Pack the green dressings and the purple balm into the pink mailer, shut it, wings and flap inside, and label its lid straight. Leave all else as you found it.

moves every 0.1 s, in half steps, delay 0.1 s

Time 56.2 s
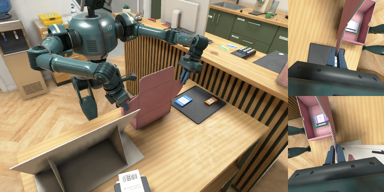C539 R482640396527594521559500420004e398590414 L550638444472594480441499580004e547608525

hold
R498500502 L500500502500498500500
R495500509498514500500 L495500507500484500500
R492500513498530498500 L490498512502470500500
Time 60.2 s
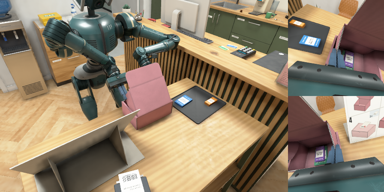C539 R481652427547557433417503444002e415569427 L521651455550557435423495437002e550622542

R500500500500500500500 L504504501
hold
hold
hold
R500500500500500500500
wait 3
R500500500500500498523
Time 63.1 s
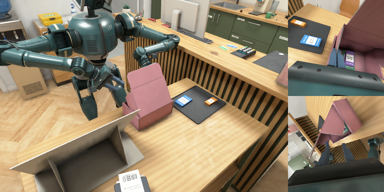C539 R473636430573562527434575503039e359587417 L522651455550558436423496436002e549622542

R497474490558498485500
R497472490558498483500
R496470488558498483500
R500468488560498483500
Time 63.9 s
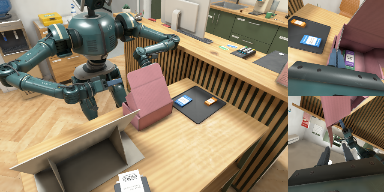C539 R473623425580504559450560563039e357611416 L522651455550558436423496436002e550622542

R500496500
R500500500500500500500
hold
hold
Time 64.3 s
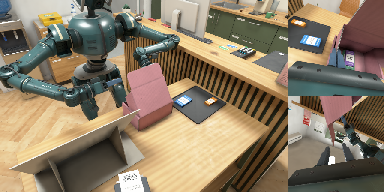C539 R473622425580500560451557566039e358613416 L522651455550558436423496436002e549622542

hold
R524500511
R547500519
R560500521
R553500518
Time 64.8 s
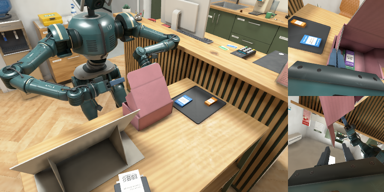C539 R478622427580500560451557566039e362614415 L521651455550558436423496436002e549622542

R534500513
hold
hold
R498500500500500500461
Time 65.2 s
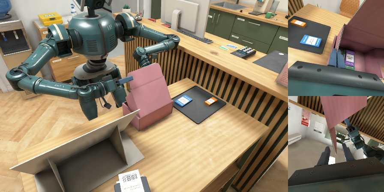C539 R485622430580500560451557566039e368614413 L522651455550558436423496436002e549622542

hold
hold
hold
hold
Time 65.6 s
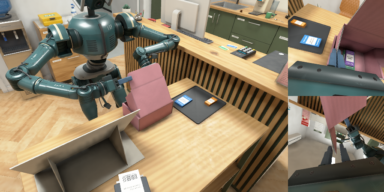C539 R485622430580500560451558566020e368614413 L522651455550558436423496436002e549622542

hold
hold
hold
L500500500500500500523
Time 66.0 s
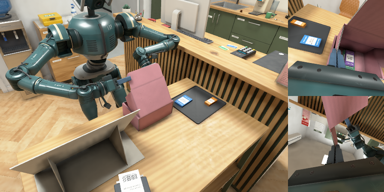C539 R485622430580500560451558565002e368614413 L522651455550558436423496436002e549622542

R500502500
hold
hold
hold
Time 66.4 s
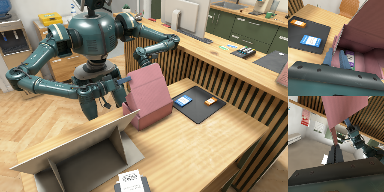C539 R485622430580500560451558565002e368614413 L522651455550558436423496436025e549622542

hold
L499496504
L487478524502504500500
L480460543506508501500
L501460546512518502500
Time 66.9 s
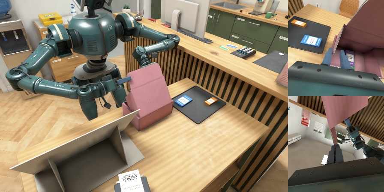C539 R485622430580500560451558565002e368614413 L521649457550558435423496437025e550621543

L528474536518526501500
L543480530521532503500
R498502500500500500500 L544480526523534503540
R496506503489500492500e496500501 L537478519521534503540
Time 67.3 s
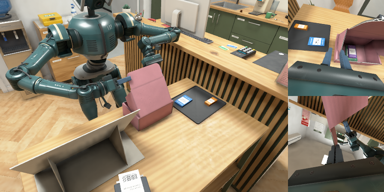C539 R485622430580500560451558565002e368614413 L524643465538566436413502451025e552614558

R493512507477500483500 L530478512521534503540
R491514509470500478500 L523476505523534503540
R491516509470500478500 L516474498523534503540
R493516507470500478500 L513474494521534503540
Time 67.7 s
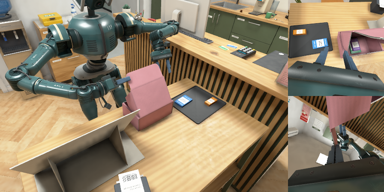C539 R484623431580500560457570557002e367616414 L531639468522577440404507474053e552608569

R493516507468500477500 L511474494521534503540e505478481
R495516507468500477500 L511474494523534503540
R495516507468500477500 L509474495523534503500
R497516507468500477500 L511476494523534503500
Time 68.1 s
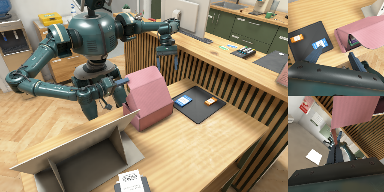C539 R482627433580500560470587540002e365619415 L534633467507586450400508500089e552603565

R497516505468500477500 L511476492521534503500
R497518505468500477500 L504478487520534501500
R497518505468500477500 L495482481522534501500
R498518502470500478500 L481490470522532501500
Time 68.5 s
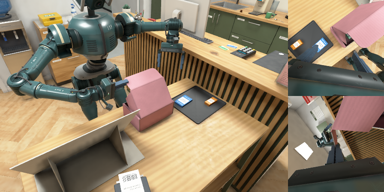C539 R482630434580500560486597519002e364624416 L536628466494593464403504526110e553601556

R500518500470500478500 L472496462523532503500
R500520500470500478500 L463500453523534503500
R500520500468500477500 L456504448523534503500
R502518500468502479500 L451506445520532501500
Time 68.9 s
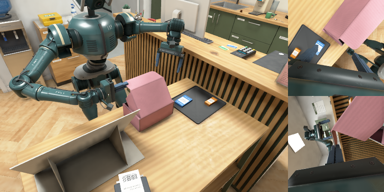C539 R481634435580500560502600498002e364628417 L530626458487598483413496549110e551598538

R502518498470502478500e503512504 L451506445520532501500
R501518496470500478500 L451506445521534503500e449470405
R503518495468500477500 L451508445521534503500e440458410
R503516493468500479500 L454508448520532501500e432466415
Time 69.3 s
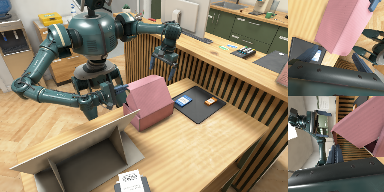C539 R482638434580500560518596477002e365631418 L520628447483599503427486567110e542594517

R503514495471500480500 L454518452518528499500e429478420
R503510495482500487500 L461546470510518500500e456498452
L466570489504508499500e487520482
L478566503502502500500e504526497
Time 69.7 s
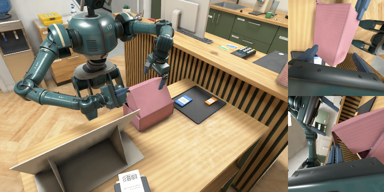C539 R482641433580500560531586460002e366634419 L511632437485597519441476577110e529589501

R500500500498500498500 L488546504500500500489
R500506500491500493500 L498524500
R500510500482500487500 L503512495498500500480
R502514498478500485500 L505506493500500500500
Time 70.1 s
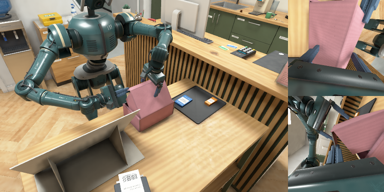C539 R482641433580500560532584457002e366635419 L508643438485597520442475578099e530594501

R502516498477500483500 L505504493500500500486
R502516498477500483500 L507504493
R502514500478498485500 L507504493
L505504495
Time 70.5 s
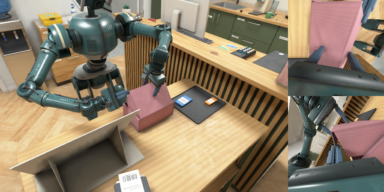C539 R483644432581499559541572444002e367638421 L508644436485597520443475578077e529594500

L504502497
R499502504498498500500
hold
hold
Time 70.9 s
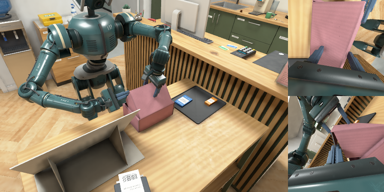C539 R483645432581499559544567440002e367639421 L509644436485597520443475578077e528595500

R499500504498496500510 L500504502
R494500501498496500508 L497506507
R468498479
R443498458498500502490 L500506502500500498491
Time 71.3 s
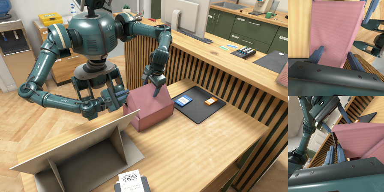C539 R483645432580500560545567440010e367639421 L508644436485597520443475578077e529595500

R449500467492500513500 L504508497495500495500
R474500490484500525500 L504510497491500491485
R488498502478500530500 L502514500484500490500
R486500502477500532500 L500516500482500487493
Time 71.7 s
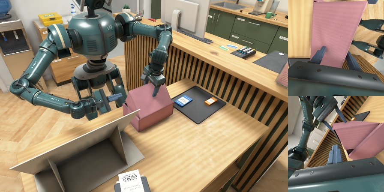C539 R474645427580511559539567436000e360633420 L509645436488598516442480579062e530594501

R484502502477500532500 L500520500479498483500
R484500502477500532500 L498522502477498483497
R484500500477500532500 L497524507477500483500
R484500500477498532500 L497524507477500481500
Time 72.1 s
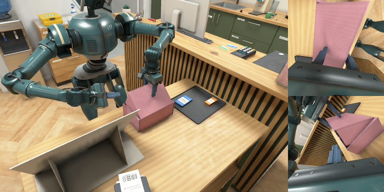C539 R470645427574538555524562425000e357621417 L508649436499600501440498580054e535594507

R484500500477498532500 L497526507477500481500
R488498500482500525500 L497524507480498485500
L499516504489500492500
R498500500499500504500
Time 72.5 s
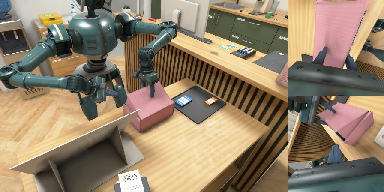C539 R467645427563562547511552416000e359613415 L507653438511598484442519579054e539593512

hold
hold
L500500500500500500500
hold
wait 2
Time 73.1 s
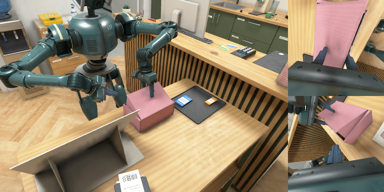C539 R467645427562563546510552415000e359612415 L507654438513598483442521579054e539593512

hold
R494500501492500511500 L502506500498498498500
R486500500483500523500 L502512500495498497519
R484498500480500527500 L499516506
R484500498480500529500 L494518511500498500527
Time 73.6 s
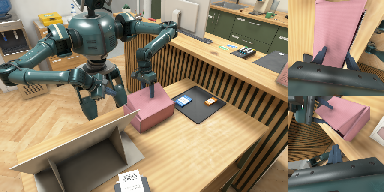C539 R465645427555573541505546411000e360610415 L507655438514597481442524578063e539593513

R484498500480500529500 L490514514
R484498498480500527500 L490514514500500500521
R484498498480500527500 L490514514
R482498499478500530500 L490516514
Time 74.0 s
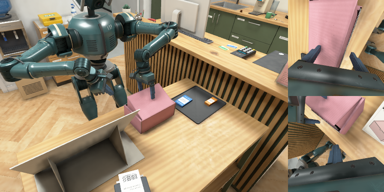C539 R461644427539587529497533406000e364603413 L505657441515597480442525577097e540594513

R484496498478498528500 L492520511
R482494499480500527500 L493524509
R482494499480500527500 L495528507
R482494499480500529500 L495528507
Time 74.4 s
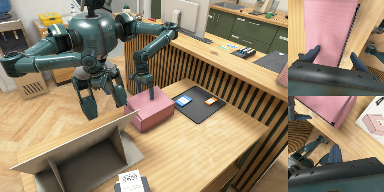C539 R458643427520597515492517402000e371597412 L504660443515597480442525577097e540595514

R484494498480500529500 L497526505
R484494498482500525500e535466503 L499522504502500502500
R490496498486500516500e523476503 L498520502
R496498499 L500516502
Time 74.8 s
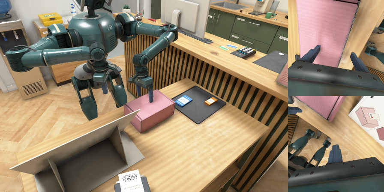C539 R454642426502600501491501400000e379591412 L504665443514597480442524578097e540598514

L500512502
hold
hold
hold
hold
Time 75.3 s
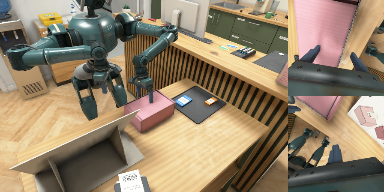C539 R454642426500600500490500400000e380590412 L504666443515597480442525577097e540598514

L506474501502492510460
L514446500499482520460
L532448495492470529460
L545472493490460538464
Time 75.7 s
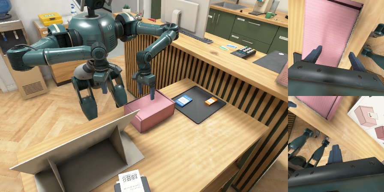C539 R454642426500600500490500400000e380590412 L505659443508598480433520572082e542597516

L555488492490456542500
L555490492490456542500
L555492492488456540500
L557492489488456540500
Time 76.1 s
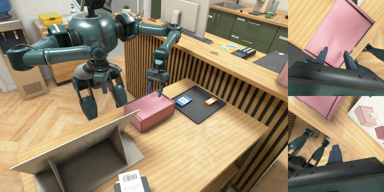C539 R454642426500600500490500400000e380590412 L516656441486595471411501546051e548601528

L557492489488458540500
L557492489488458540500
L559494489488456540500
L559494489488456540500
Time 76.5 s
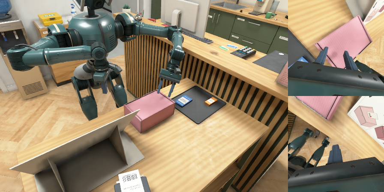C539 R454642426500600500490500400000e380590412 L528654439470585457405475517051e551607537

L561494489488456540500
L561494487488456540500
L563494486488456540500e502518524
L563494486488458540500
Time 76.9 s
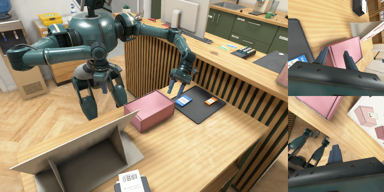C539 R454642426500600500490500400000e380590412 L540653436463570439415448491051e552613544

L565494488488458540500
L563496488488456540500
L563498488488456540500
L565498488488456540500
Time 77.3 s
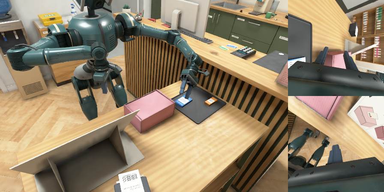C539 R454642426500600500490500400000e380590412 L554651433466554423441424473051e551617548

L567500488488456540500
L567500488488456540500
L565500488488458540500
L567502490488456540500
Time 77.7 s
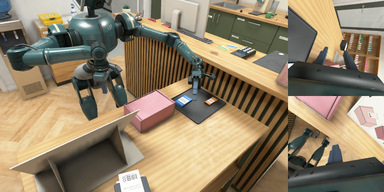C539 R454642426500600500490500400000e380590412 L567651430479538410477409467051e551622549

L567504490490456540500
L563504490489460536500
L540504494493474523500
hold
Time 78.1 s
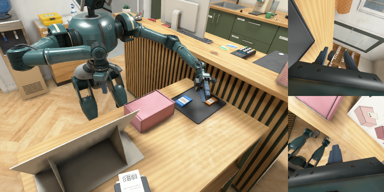C539 R454642426500600500490500400000e380590412 L581652428497528404512405472051e549626548

hold
hold
B500500499
B502496489
B505491474
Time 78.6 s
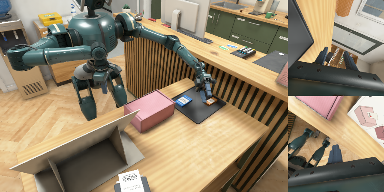C539 R454642426500600500490500400000e380590413 L581652427498528404514405472051e549626548

B508488464
B507489467
L502500500 B504494482
hold
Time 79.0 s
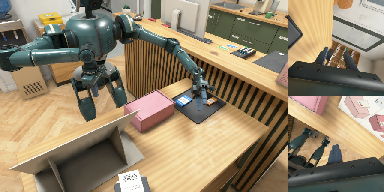C539 R442642419500600500482500402000e368590412 L569652409490528404512405471051e548626532

B500500499
B500499497
B501498494
B502497493
